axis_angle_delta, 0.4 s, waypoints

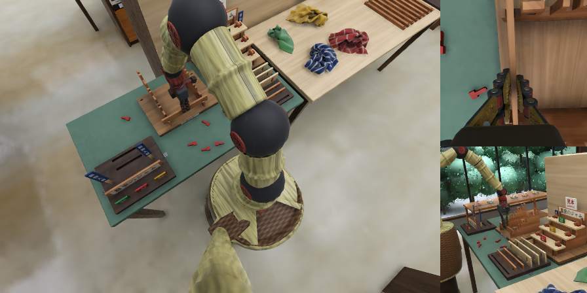R 580 3 67, -2 0 -100, 100 0 -2, 9. Base. Camera 25 160 907, 29 -21 -93, -57 -82 0

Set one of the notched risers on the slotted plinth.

position: -0.1 0.0 -2.5; rotation: 0.17 -0.97 -0.17 0.2; gripper: 0.0
base: 0.0 0.0 0.0
